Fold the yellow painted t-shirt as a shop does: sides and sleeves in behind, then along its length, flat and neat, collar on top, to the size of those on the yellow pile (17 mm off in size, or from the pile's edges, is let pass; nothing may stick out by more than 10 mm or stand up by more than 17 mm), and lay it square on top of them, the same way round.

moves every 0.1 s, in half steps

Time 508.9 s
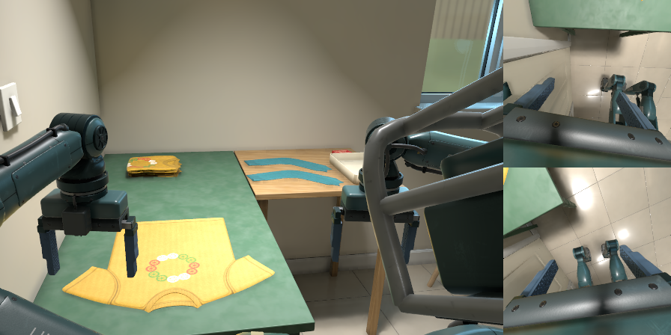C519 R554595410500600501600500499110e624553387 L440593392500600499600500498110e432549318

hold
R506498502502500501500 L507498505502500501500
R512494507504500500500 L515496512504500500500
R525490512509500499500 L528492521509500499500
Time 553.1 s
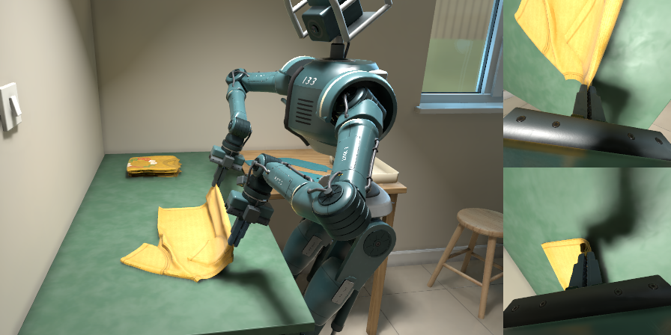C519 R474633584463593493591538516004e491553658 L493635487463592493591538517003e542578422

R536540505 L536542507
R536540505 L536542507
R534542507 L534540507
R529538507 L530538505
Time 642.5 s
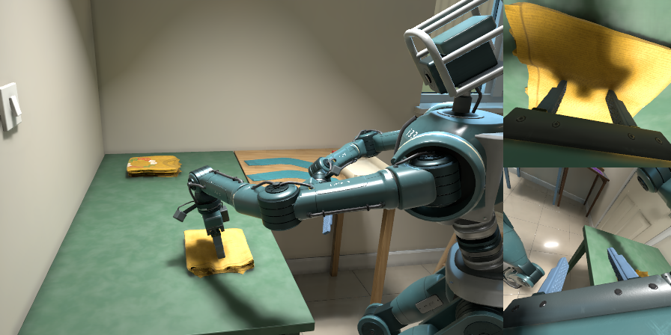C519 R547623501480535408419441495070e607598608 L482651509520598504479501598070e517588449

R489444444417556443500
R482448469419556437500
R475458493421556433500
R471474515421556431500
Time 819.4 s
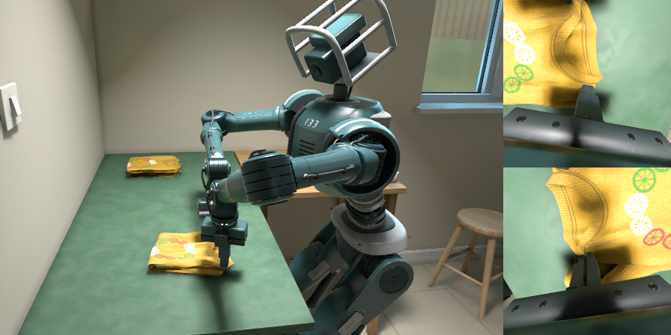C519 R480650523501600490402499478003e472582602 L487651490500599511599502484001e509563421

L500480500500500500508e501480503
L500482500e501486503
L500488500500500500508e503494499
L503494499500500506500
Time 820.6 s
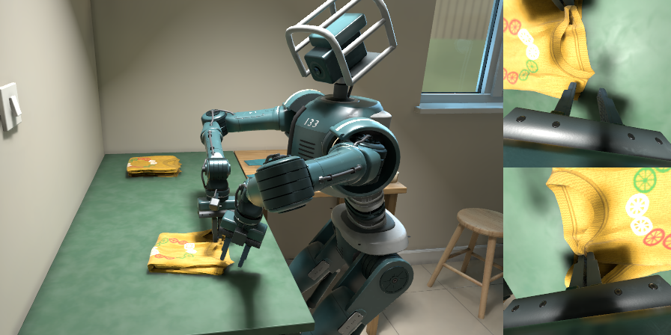C519 R480650523501600490402499478003e472582602 L491648489473596513594529483038e515563415

L500510500500500500503
L500514500500500500500
L500514500
L500512500
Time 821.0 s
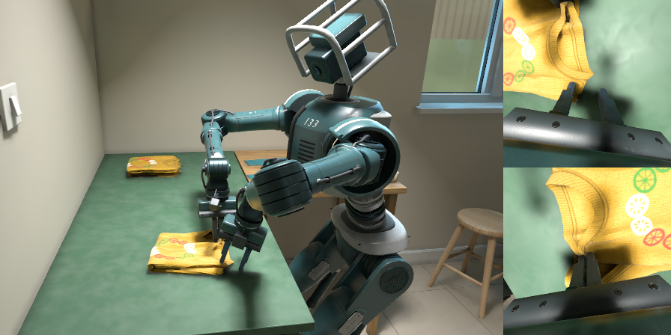C519 R480650523501600490402499478003e472582602 L491650489473595512594529482041e515565415

L498508499500500500495
L498506499
L497504501500500500497
L497502501
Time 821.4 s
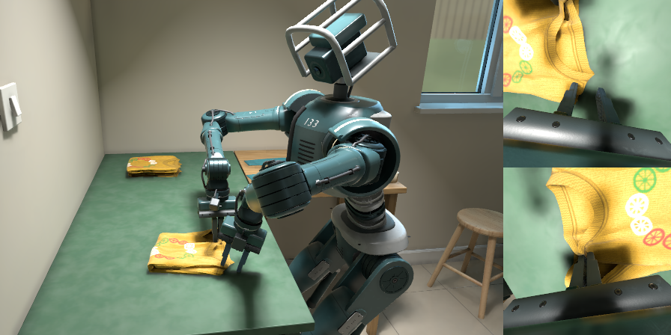C519 R480650523501600490402498478003e472582602 L491651489473595512594529482034e514566416

L495502502500500500496
L493502502
L496502500500500500496
L496502500
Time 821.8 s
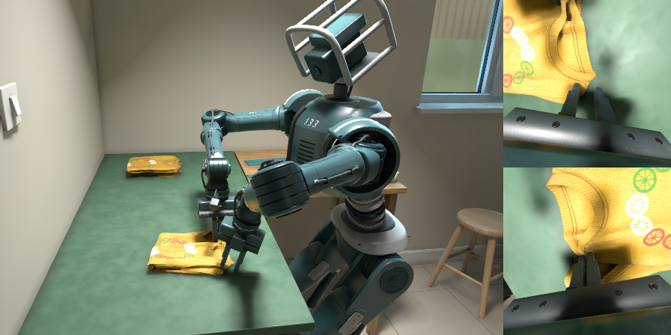C519 R480650523501600490402499478003e472582602 L490652489473595512594529482026e514566416

L497502501500500500497
L496502500
L496502500500500500496
L493502502
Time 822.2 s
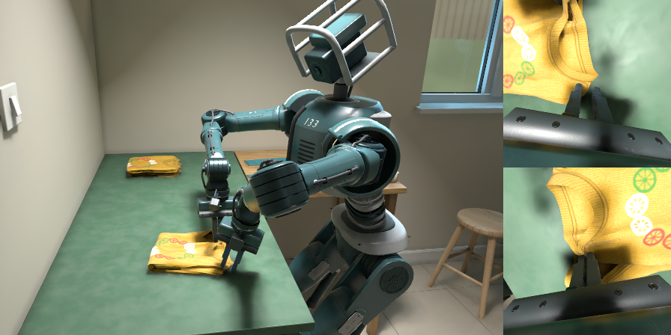C519 R480650523501600490402498478003e472582602 L489652490473595512594529482019e513566416

L495502502503500499497
hold
L497502501500500500496
L496502500
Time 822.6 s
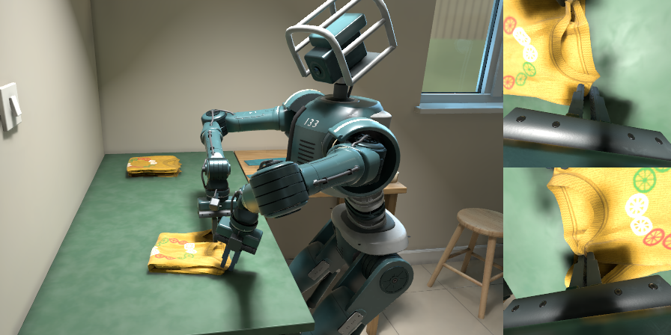C519 R480650523501600490402498478003e472582602 L488652490473595513594529482012e513566416

L496500500500500500496
L496500500
L494500500500500500497
hold
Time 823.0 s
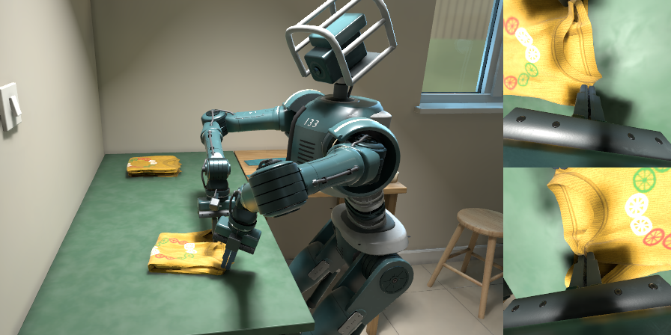C519 R480650523501600490402498478003e472582602 L487652490473595513594529482000e513566417

L497500501
hold
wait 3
L500496500
L500490500500500500508
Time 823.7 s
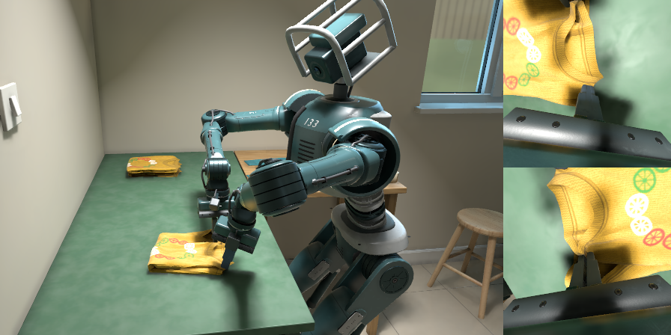C519 R480650523501600490402499478003e472582602 L487651490473595513594529482000e513565417

L498484499
L498482499500500500508e502480501
L500482500e501480503
L500486500500500500508e502486501
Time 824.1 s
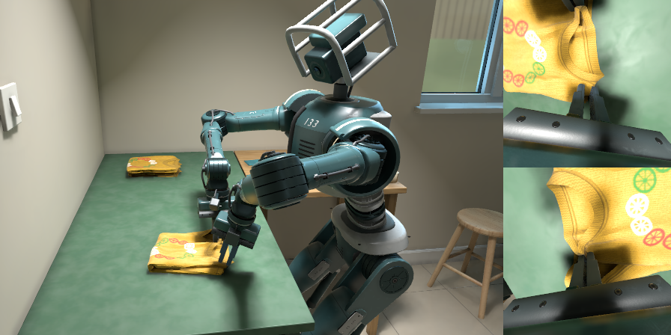C519 R480650523501600490402499478003e472582602 L487648490473595513594529482011e513562417

L502490501499500497500e500492500
L504492501500500496511
L505494504499500491500
L507496505499498487516
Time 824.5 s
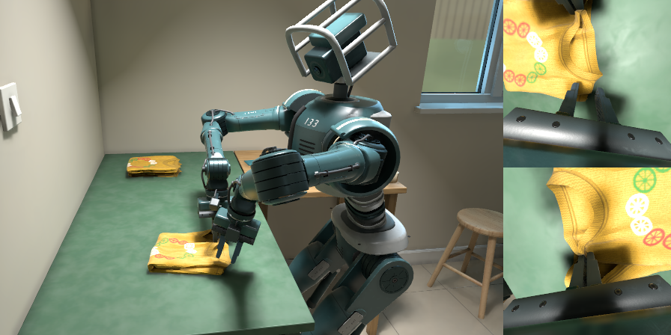C519 R480650523501600490402499478003e472582602 L488646490476596512595525482030e513560417

L509496505499498485500
L511496504499498485513
L509498504499498487500
L507500505498498489500
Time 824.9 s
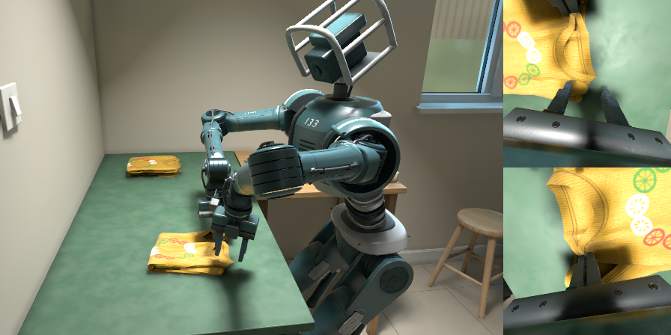C519 R480650523501600490402499478003e472582602 L490645491487599511598515484052e512559419

hold
hold
hold
hold
L499502502501494498500
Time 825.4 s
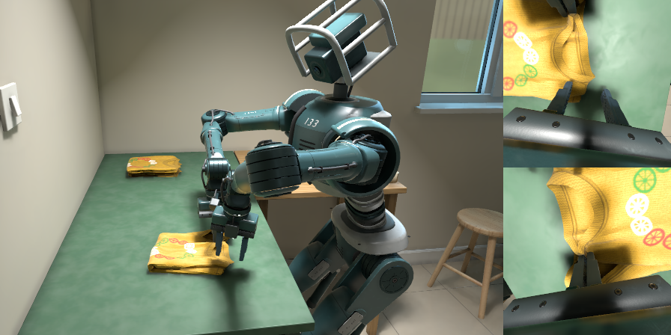C519 R480650523501600490402499478003e472582602 L490645492489599510598512484052e511558420

L500504504501488498500
L500508506500486500500
L498512506500486500500
L498514506500488500500
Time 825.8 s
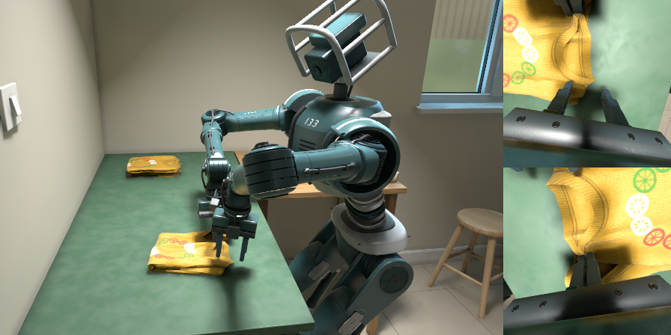C519 R480650523501600490402499478003e472582602 L490647493489599510599511494052e509560421

L499514504500490500500
L499516502
L500518500
L500518500
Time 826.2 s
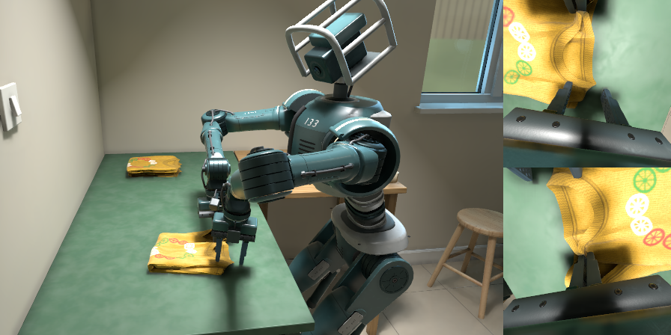C519 R480650523501600490402499478003e472582602 L490650493489599509599511498052e508562422

L500516500500500500495
L499512502
L497506501500500500495
L498502499
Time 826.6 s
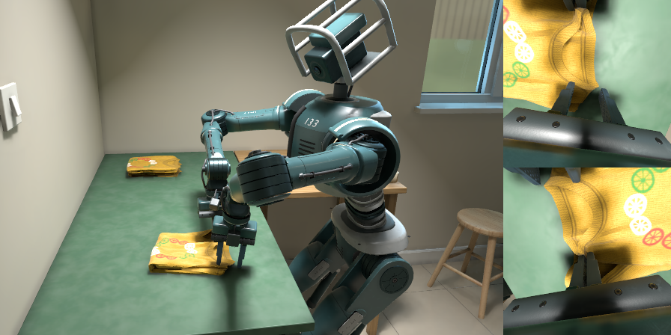C519 R480650523501600490402498478003e472582602 L490652494488599509599512498044e507564423

L498504499500500500496
L498504499
L498504499501500498496
L498504499
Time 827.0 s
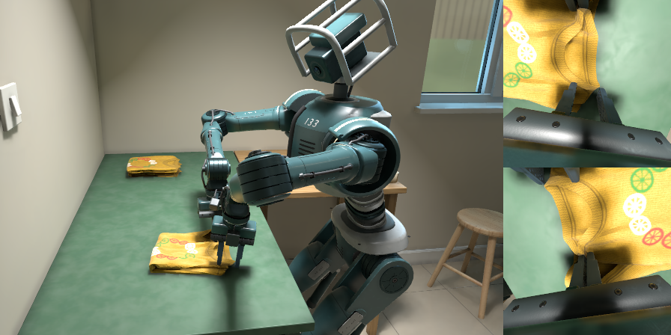C519 R480650523501600490402498478003e472582602 L489652494488599509599513498036e507564422

L498504499499500497494
L498504499
L500504500501500498497
L498504499
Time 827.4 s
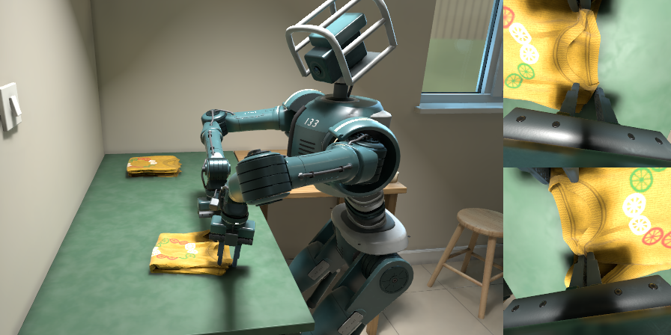C519 R480650523501600490402498478003e472582602 L488652494488599509599512498028e507564423

L500504500501500498496
L498504499
L500504500501500498496
L500504500
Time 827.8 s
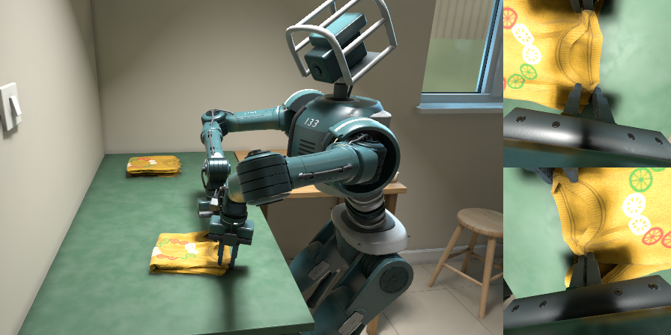C519 R480650523501600490402498478003e472582602 L488652494488599509599512498021e507564423

L500504500499500497496
L498504499
L498504499500500500495
hold
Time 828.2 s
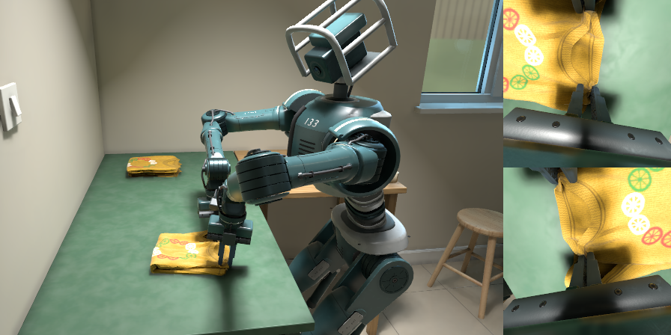C519 R480650523501600490402498478003e472582602 L487652494488599509599513498014e507563423

L501504498501500498497
hold
L498504499501500498496
L496504499
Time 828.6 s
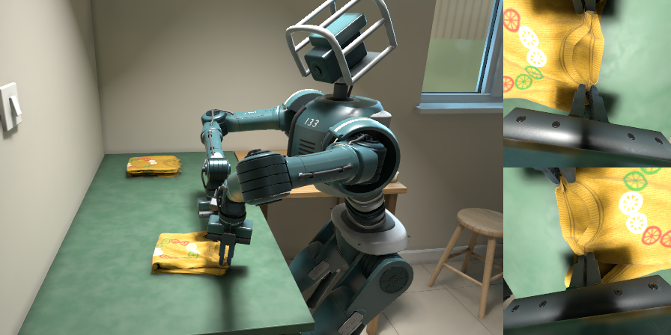C519 R480650523501600490402498478003e472582602 L487652494488599509599512498008e507564423

L496504499e498496506
L496504499
L498504499498500499497
hold
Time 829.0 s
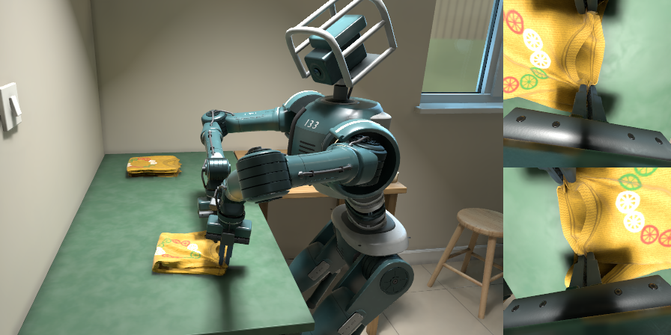C519 R480650523501600490402498478003e472582602 L486652494488599509599512498004e507563423

L498504499500500500497
hold
hold
hold
hold
L498504499500500500504
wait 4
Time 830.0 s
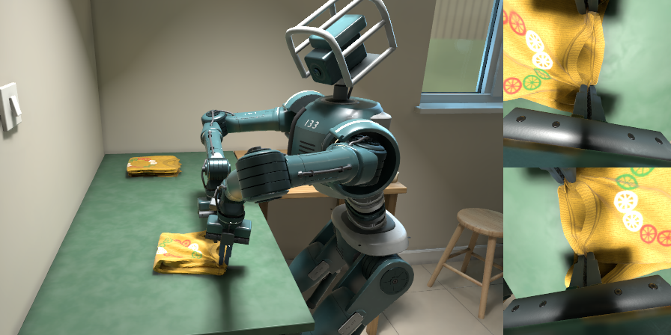C519 R480650523501600490402498478003e472582602 L486652494488599509599512498003e507563423

R499498502 L501498498
R499492502497502501500 L499492497500498500500
R499486502497504503500 L499488497
R499482502498506506500 L499482497502498501500
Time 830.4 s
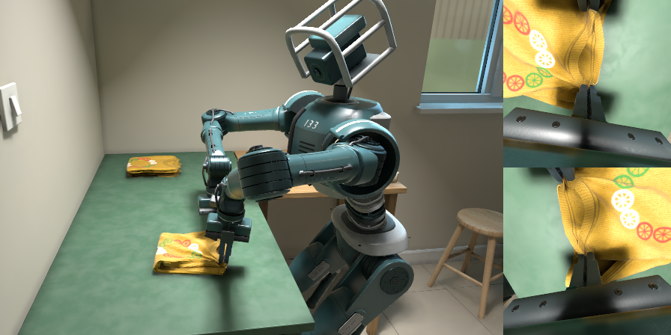C519 R480648523499599489402497480003e472582603 L486650493488599509599512499003e507562423

R499480502498506506500 L500480496
R500480500496504505500 L500480496502498501500
R497480501496504505500 L499482497502498501500
R499480502498504506500 L499482497
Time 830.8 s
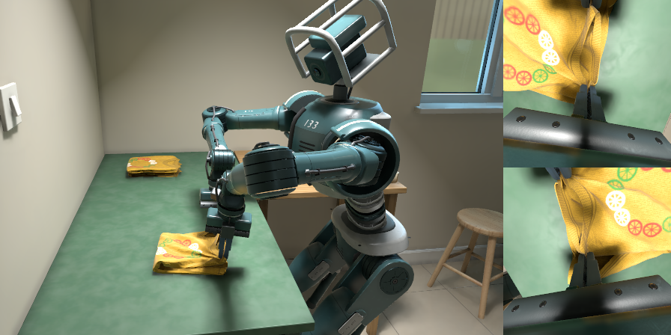C519 R480644524495599486402492484003e472579605 L486645492487599511599513501003e510560421

R499484502498504506500 L500484496502498501500
R499488502499504504500 L499486497
R500494500499502502500
R500498500
